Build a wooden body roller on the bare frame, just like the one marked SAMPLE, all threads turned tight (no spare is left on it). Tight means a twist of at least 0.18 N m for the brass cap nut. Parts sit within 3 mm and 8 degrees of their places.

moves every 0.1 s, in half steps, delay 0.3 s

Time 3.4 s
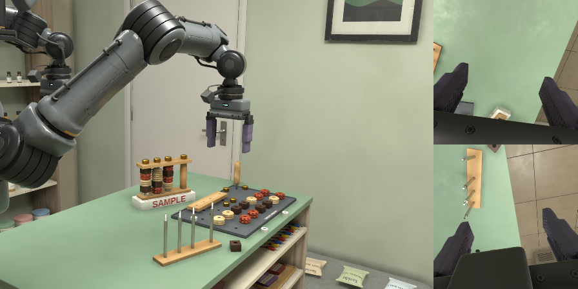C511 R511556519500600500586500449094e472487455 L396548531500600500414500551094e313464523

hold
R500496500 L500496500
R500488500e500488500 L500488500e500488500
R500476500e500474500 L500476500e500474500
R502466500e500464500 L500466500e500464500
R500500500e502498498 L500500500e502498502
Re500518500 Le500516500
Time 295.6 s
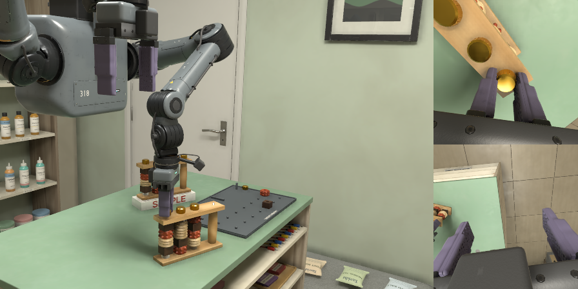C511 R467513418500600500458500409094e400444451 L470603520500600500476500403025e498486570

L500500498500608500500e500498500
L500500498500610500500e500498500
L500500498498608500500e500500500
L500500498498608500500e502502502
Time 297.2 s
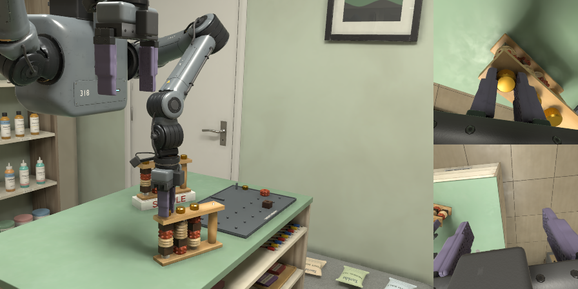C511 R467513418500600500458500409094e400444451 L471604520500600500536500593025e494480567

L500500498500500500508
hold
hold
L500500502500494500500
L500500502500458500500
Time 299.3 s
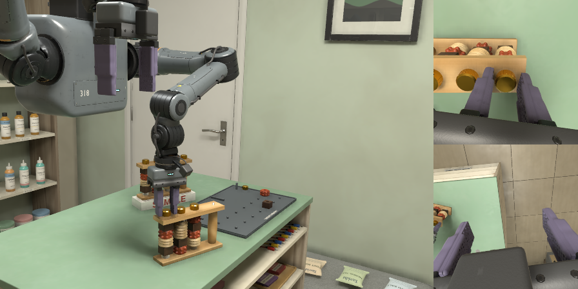C511 R467513418500600500458500409094e400444451 L471603520500600500418500443033e505502577

L500498498500398500500e499490496
L500500500500398500500e500500500
L500500500500398500500e500498500
L500502502500398500500e500496500
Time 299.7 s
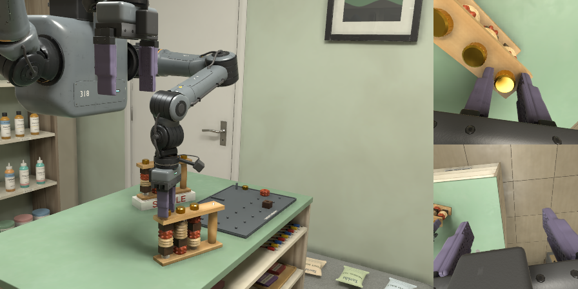C511 R467513418500600500458500409094e400444451 L471604520500600500483500402033e505505578

L500500500500400500500e500502500
L498500500500400500500e500502500
L500500500500398500500e500504498
L500500500500398500500e499496496
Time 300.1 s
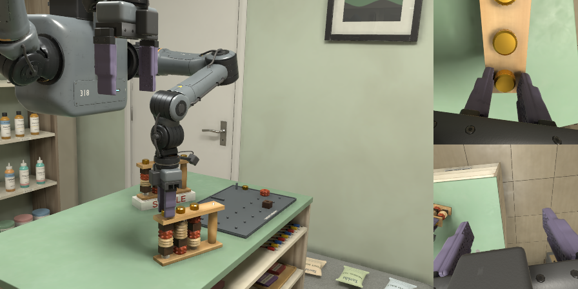C511 R467513418500600500458500409094e400444451 L471604520500600500557500418033e505504578

L500500500500398500500
L502500498500398500500e500498500
L500502502500406500500e500496500
L500498500500442500500
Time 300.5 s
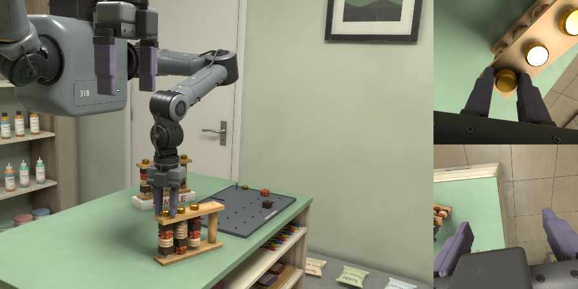C511 R467512418500600500458500409094e400444451 L470603520500600500598499482033e505505577

hold
hold
L500500500500500500467
hold
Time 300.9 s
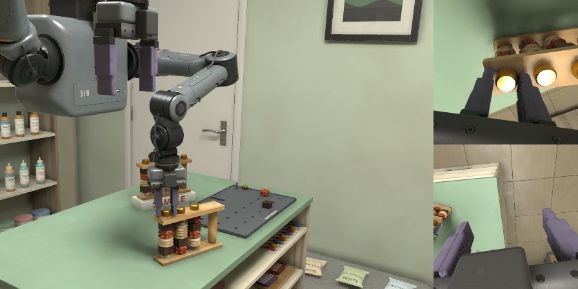C511 R467513418500600500458500409094e400444451 L471604520500600500593500537033e505505578

hold
hold
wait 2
L500500500500502500500
L500500500500516500500
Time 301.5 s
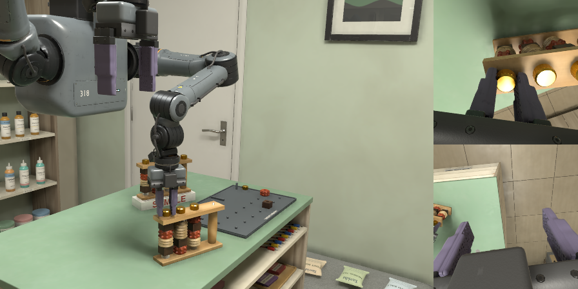C511 R467513418500600500458500409094e400444451 L471604520500600500593500537025e505506578

L500502500500536500500e497484495
L500502500500568500500
L500502500500594500500
L500502500500606500500e495468491
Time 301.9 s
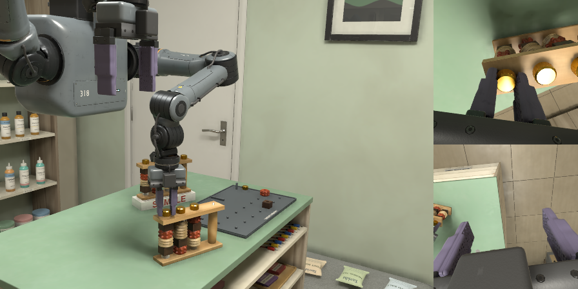C511 R467513418500600500458500409094e400444451 L471604520500600500596500528025e505505578

L500502500500608500500
L502502500500608500500
L502500500500608500500e486464486
L502500500500610500500
